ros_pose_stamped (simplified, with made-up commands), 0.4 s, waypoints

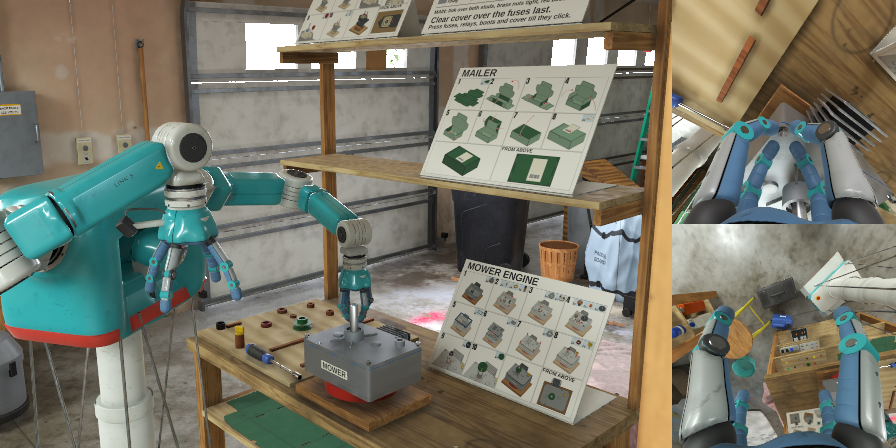R 388 -326 444, 0 1 -100, 0 100 1, 126, tips 0 -73 123, 72 0 123, 0 72 123, -72 0 123. L 426 378 161, 0 0 -100, 65 76 0, 20, tips 0 17 124, 17 0 123, 0 -16 123, -18 0 123. Base. Camera 906 -1187 751, -31 93 -21, 95 32 -2
right_pose: {position: {x: 0.3880, y: -0.3255, z: 0.4437}, orientation: {x: 0.000, y: 1.000, z: 0.003, w: 0.002}}
right_gripper: {position: 0.1261}
right_thumb: {thumb_x: 0.0000, thumb_y: -0.0726, thumb_z: 0.1232}
right_index: {index_x: 0.0724, index_y: 0.0000, index_z: 0.1233}
right_middle: {middle_x: 0.0000, middle_y: 0.0724, middle_z: 0.1233}
right_ring: {ring_x: -0.0724, ring_y: 0.0000, ring_z: 0.1233}
left_pose: {position: {x: 0.4263, y: 0.3778, z: 0.1614}, orientation: {x: 0.345, y: 0.939, z: 0.000, w: 0.001}}
left_gripper: {position: 0.0204}
left_thumb: {thumb_x: 0.0000, thumb_y: 0.0173, thumb_z: 0.1235}
left_index: {index_x: 0.0169, index_y: 0.0000, index_z: 0.1229}
left_middle: {middle_x: 0.0000, middle_y: -0.0165, middle_z: 0.1233}
left_ring: {ring_x: -0.0180, ring_y: 0.0000, ring_z: 0.1232}
base: {forward: 0.0000, left: 0.0000, turn_left: 0.000}

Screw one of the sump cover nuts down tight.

right_pose: {position: {x: 0.3878, y: -0.3257, z: 0.4435}, orientation: {x: 0.000, y: 1.000, z: 0.003, w: 0.002}}
right_index: {index_x: 0.0723, index_y: 0.0000, index_z: 0.1233}
right_ring: {ring_x: -0.0723, ring_y: 0.0000, ring_z: 0.1233}
left_pose: {position: {x: 0.4259, y: 0.3782, z: 0.1608}, orientation: {x: -0.101, y: 0.995, z: 0.001, w: 0.000}}
left_gripper: {position: 0.0198}
left_thumb: {thumb_x: 0.0000, thumb_y: 0.0171, thumb_z: 0.1233}
left_index: {index_x: 0.0167, index_y: 0.0000, index_z: 0.1230}
left_middle: {middle_x: 0.0000, middle_y: -0.0163, middle_z: 0.1233}
left_ring: {ring_x: -0.0171, ring_y: 0.0000, ring_z: 0.1232}
base: {forward: 0.0000, left: 0.0002, turn_left: 0.000}
